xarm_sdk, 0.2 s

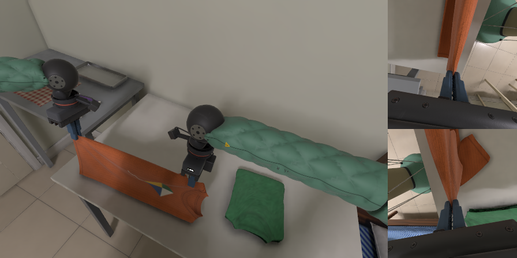R 578 -54 190, -17 0 -99, 99 0 -17, 4. L 577 365 189, -17 0 -99, -99 0 17, 4. Base. Camera 287 -124 711, 67 20 -71, 37 -93 9
right.set_servo_cartesian([578.0, -54.3, 189.6, -170.3, 0.0, 89.7])
right.set_gripper_position(32)
left.set_servo_cartesian([576.8, 364.9, 189.2, 170.4, -0.1, -89.9])
left.set_gripper_position(29)
base.move(0.0, 0.0, 0.0)

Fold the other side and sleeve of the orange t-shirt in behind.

right.set_servo_cartesian([592.9, -54.1, 186.5, -167.2, 0.2, 89.7])
right.set_gripper_position(29)
left.set_servo_cartesian([592.5, 364.9, 186.2, 167.8, 0.1, -89.9])
left.set_gripper_position(0)
